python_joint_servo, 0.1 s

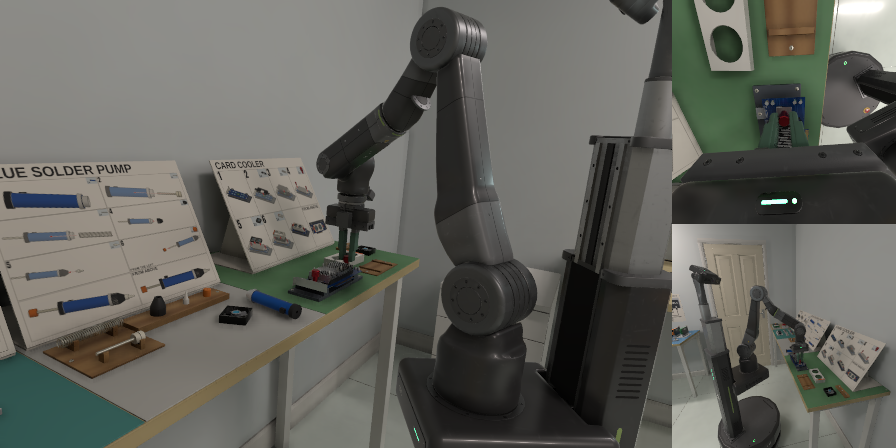R joints 53 26 97 0 57 -112, 261 -375 63, 0 0 -100, -86 51 0, 15. Torso joints 353. Base. Camera 382 706 360, -8 -98 -20, -100 6 8
arm.servo_j([0.923, 0.450, 1.687, -0.003, 1.002, -1.954])
arm.gripper.move(0.015)
torso.move(0.353)
base.move(0.000, 0.000, 0.000)

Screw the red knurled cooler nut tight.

arm.servo_j([0.923, 0.449, 1.687, -0.003, 1.005, -1.474])
arm.gripper.move(0.000)
